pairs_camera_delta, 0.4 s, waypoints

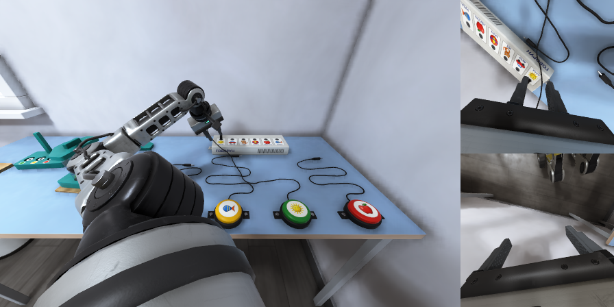R 409 240 -133, 0 84 54, -44 -49 75, 110. L -63 -75 618, 24 45 86, -86 51 -3, 36. Base. Head 64 33. Camera 392, 0 -84 -54

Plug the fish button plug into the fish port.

R: position x=+0 y=+0 z=+0 | L: position x=+10 y=+8 z=-25 rotation rx=-11.7 ry=-5.6 rz=-11.9 grip=+3 | base forward=+0 left=+0 turn_left=+0.0 | head pan=-0.1 tilt=+0.0
